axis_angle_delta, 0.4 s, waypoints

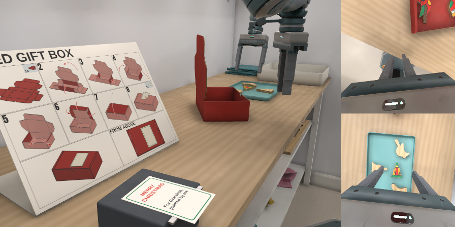R 549 -427 103, 6 29 -96, 98 -21 0, 104. L 349 102 127, 0 0 -100, 44 -90 0, 30. Base. Camera 299 1039 315, 39 -87 -29, -91 -41 0

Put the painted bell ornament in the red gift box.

right position: -0.1 -0.2 -0.1; rotation: -0.01 -0.02 1.00 1.4
left position: 0.0 0.1 0.0
base: 0.0 0.0 0.0
